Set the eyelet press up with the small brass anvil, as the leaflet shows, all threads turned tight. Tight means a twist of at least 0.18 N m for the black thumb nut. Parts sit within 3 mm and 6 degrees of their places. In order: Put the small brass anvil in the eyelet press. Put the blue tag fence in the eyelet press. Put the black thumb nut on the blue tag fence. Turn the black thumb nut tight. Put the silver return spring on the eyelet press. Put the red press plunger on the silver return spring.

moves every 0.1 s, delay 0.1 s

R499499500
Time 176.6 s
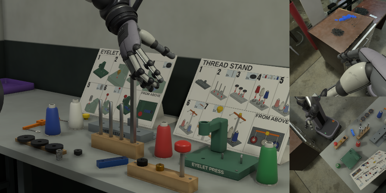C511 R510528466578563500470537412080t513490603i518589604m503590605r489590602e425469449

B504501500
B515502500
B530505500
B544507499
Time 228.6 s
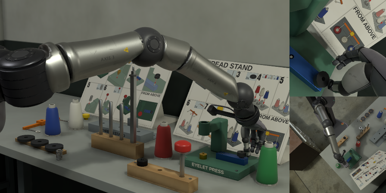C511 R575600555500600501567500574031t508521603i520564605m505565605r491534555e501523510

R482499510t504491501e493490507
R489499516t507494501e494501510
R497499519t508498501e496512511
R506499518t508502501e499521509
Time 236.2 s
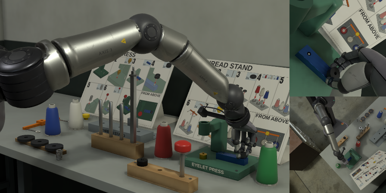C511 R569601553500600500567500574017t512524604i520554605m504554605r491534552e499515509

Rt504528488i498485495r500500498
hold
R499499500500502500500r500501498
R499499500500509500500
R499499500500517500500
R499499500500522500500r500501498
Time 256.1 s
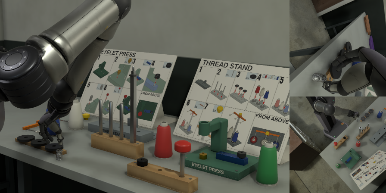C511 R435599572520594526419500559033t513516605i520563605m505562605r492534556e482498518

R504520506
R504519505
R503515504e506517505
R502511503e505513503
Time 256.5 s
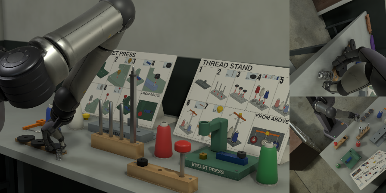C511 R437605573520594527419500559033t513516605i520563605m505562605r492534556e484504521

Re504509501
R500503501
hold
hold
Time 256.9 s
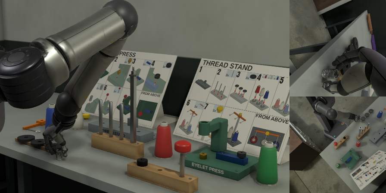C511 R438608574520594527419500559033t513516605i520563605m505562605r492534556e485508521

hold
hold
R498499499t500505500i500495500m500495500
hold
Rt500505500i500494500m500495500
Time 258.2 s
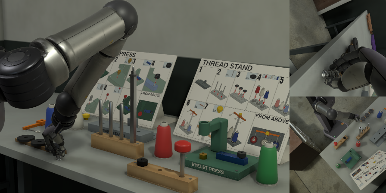C511 R437608574520594527419500559013t513525605i520551606m505551606r492534556e485508521

Rt500510497i499496499r500500497
hold
Ri499495499r500500498
Rr500500498
Ri499494498m500495498r500500498
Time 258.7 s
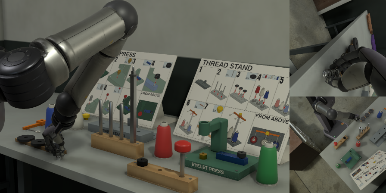C511 R437608574520594527419500559012t513526604i520551606m505552605r492534552e485508522

Rt501509497r500500498
Rr500500498
Rt501510497r500500498
R499496500r500501498
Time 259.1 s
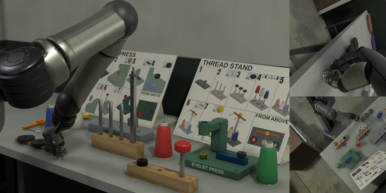C511 R437608574520594527419500559012t513526604i520551605m505551605r492534550e485508522

R500490499
R506481495500501499500t502511497r500501499
R516472487500503500500r500501499
R529466479500507500500
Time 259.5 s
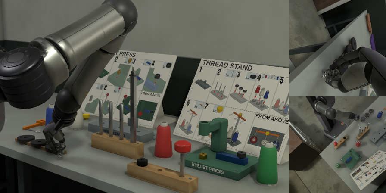C511 R438605574520594527420500559012t513526604i520551605m505551605r492535548e485506520

R541463473500513501500i499494498
R550465470499517501500t501512497m499495498
R556467470499519502500
R560469472499520502500
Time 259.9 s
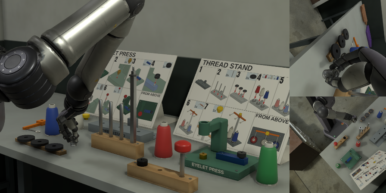C511 R452594565523594524428499570012t513526604i520551605m505551605r492536547e489495506

R562471475499521502500
R564472479499521502500
R566474482499521501500
R568475486500521501500
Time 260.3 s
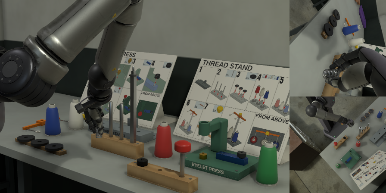C511 R471585557525595519445498584012t513527605i520551606m505551605r492536547e491488487

R570476489500522501500
R571477493500522501500
R572478497500522501500
R572479501500521501500
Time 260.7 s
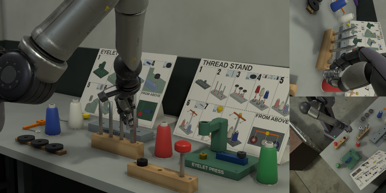C511 R491578554526596513463497593012t513527605i520551606m505551605r492536547e489483476

R572481505500521501500
R572483509500521501500
R572485513500521501500e498501529
R569488517501520501500e501505535
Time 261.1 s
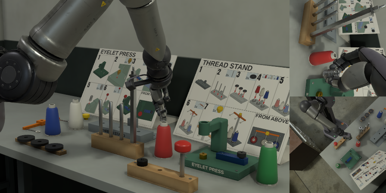C511 R517572555527596506489496599012t513527605i520551606m505551605r492536547e487482477

R565492519501518501500
R557498520501514501500
R546505518501510500500
R532510514
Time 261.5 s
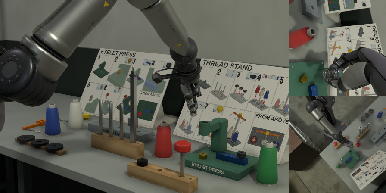C511 R537570560526597502508496600012t513527605i520551606m505551605r492536547e488484488

R517512509
R507510504
hold
hold
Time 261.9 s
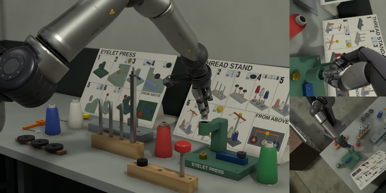C511 R544573563526597501511496599012t513527605i520551606m505551605r492536547e491489494

hold
Rt500511496
hold
hold
hold
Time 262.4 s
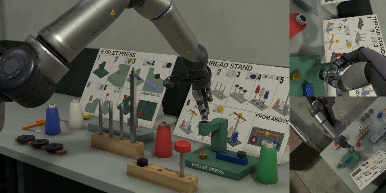C511 R544574563526596502511495599012t513527604i520551605m505551605r492536547e492490494

hold
R498499500
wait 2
R499499500500500501500
R500499499499500504500
R501499499499500509500
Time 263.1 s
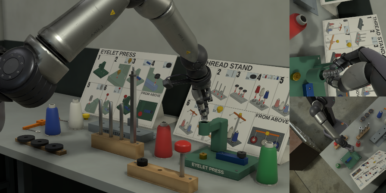C511 R544574564526597502511495599012t512527604i520551605m505551605r492536547e492490494

R502499499499500512500
R503499499500500514500
R504499499501500517500
R505499498501500521500t501511497i498493497m501495498
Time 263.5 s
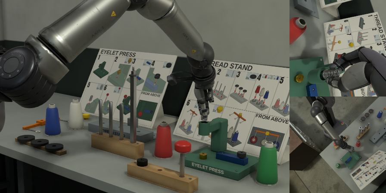C511 R544574563515599501511497599012t512527604i520551605m505551605r492536547e492492495

R505499499502500523500
R505500499503500524500
R505502499503500524500
R505503499503500522500
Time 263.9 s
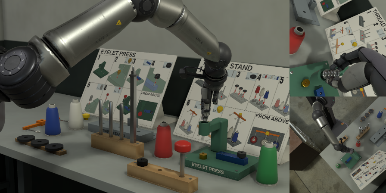C511 R545574563492600503512498599012t512526604i519550605m506551605r492536547e497498497

R504503498502500516500
R502503499
R500502499500500502500
R499501499500500498500
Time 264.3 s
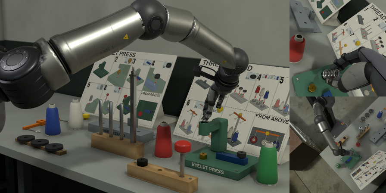C511 R546575563472596505512498599012t512526604i519550605m506551605r492536547e501507498

R498500500499500492500
R496499500498500485500
R495498501498500480500
R493498500497500476500
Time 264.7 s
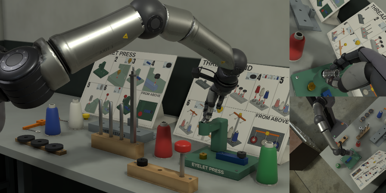C511 R546576563478597504512498599012t512526604i519550605m506551605r492536547e500505498

R493499500497500475500
R492499500497500475500
R492500500497500476500
R491500500498500477500
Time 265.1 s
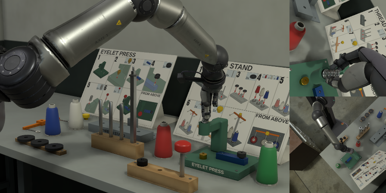C511 R545576563504600501512498599012t512526604i519550605m506551605r492536547e496496496

R492501500498500484500t502512497i500494499
R494502500
hold
R498501500500500499500
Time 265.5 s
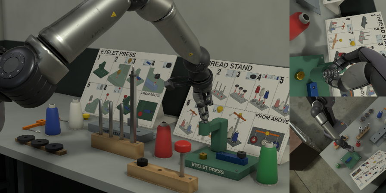C511 R544576563523597499511498599012t513526605i520551606m506551605r492536547e492491495

hold
hold
hold
Rt501509497i499495498m499496498
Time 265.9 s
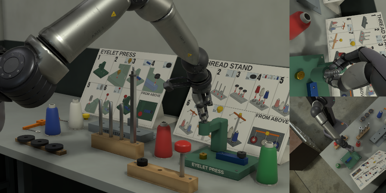C511 R544577563524597499511498599012t513526605i521551606m506551605r492536547e492491495

Rt500503499i499498499m500499499
Rt500499500i500501500m500501500
Rt500498500i500502500m501502500
Rt500497500i500503500m500503500
Rt500496500i500504500m500504500
Rt500492500i500511500m500509500r500499504
Ri500509500m500508500r500498505
Rr500498505
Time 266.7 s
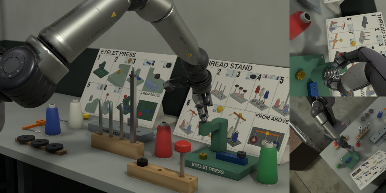C511 R544577563524597499511498599024t513521605i521557606m506557605r492535548e492491495

Rr500499504
Ri499500500r500500503
hold
R499498500
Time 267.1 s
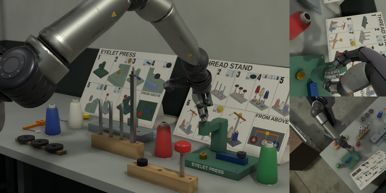C511 R544577563524597499511498599034t513516605i521563606m506563605r492533553e492491495

R499493500r500500501
R499486500
R499478500
R498473500
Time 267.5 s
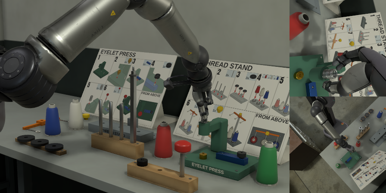C511 R544575563524597499511498599034t513516605i520563606m506563605r492534555e492491495

R499475499
R499480499
hold
R499494500
